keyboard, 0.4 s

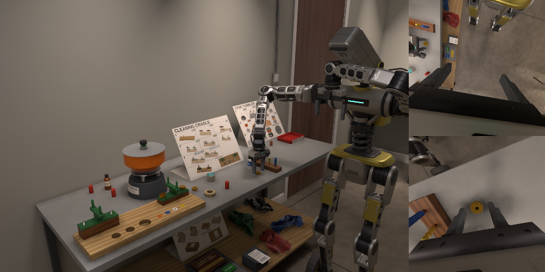R 277 744 1648, 0 100 0, -81 1 -58, 51. L 552 380 1419, 0 100 0, 66 0 -75, 110. Base. Camera 773, -1 31 95, 100 3 0

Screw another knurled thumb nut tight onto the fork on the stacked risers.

R> f13
